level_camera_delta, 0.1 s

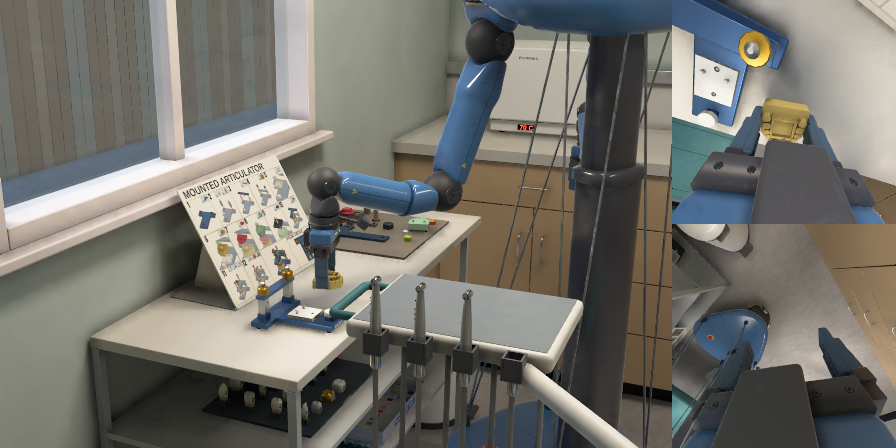R 771 680 2658, 0 100 0, 82 0 57, 94. L -30 697 1878, 1 100 0, 21 -1 98, 58. Base. Camera 1563, 0 29 96, 100 1 0

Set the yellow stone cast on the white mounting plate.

R500500500 L477501454500512501493 B500500500
